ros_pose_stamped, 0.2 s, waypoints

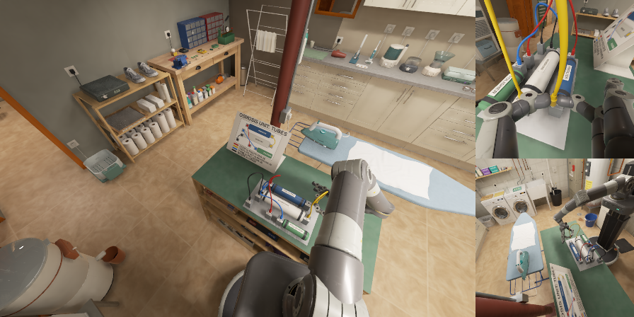R 553 -77 116, 1 90 -45, 100 1 3, 7, tips 0 -18 157, 30 103 173, 0 12 159, -30 101 174. Base. Camera 13 182 991, 61 21 -76, 33 -95 0
pose: {position: {x: 0.5528, y: -0.0766, z: 0.1165}, orientation: {x: -0.592, y: -0.610, z: -0.380, w: 0.364}}
gripper: {position: 0.0066}
thumb: {thumb_x: 0.0000, thumb_y: -0.0178, thumb_z: 0.1568}
index: {index_x: 0.0303, index_y: 0.1029, index_z: 0.1734}
middle: {middle_x: 0.0000, middle_y: 0.0121, middle_z: 0.1592}
ring: {ring_x: -0.0303, ring_y: 0.1006, ring_z: 0.1741}
base: {forward: 0.0000, left: 0.0000, turn_left: 0.000}

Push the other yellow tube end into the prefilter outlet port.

pose: {position: {x: 0.5636, y: -0.0663, z: 0.1222}, orientation: {x: -0.626, y: -0.590, z: -0.383, w: 0.337}}
gripper: {position: 0.0000}
thumb: {thumb_x: 0.0000, thumb_y: -0.0038, thumb_z: 0.1487}
index: {index_x: 0.0303, index_y: 0.1079, index_z: 0.1700}
middle: {middle_x: 0.0000, middle_y: -0.0106, middle_z: 0.1440}
ring: {ring_x: -0.0303, ring_y: 0.0986, ring_z: 0.1746}
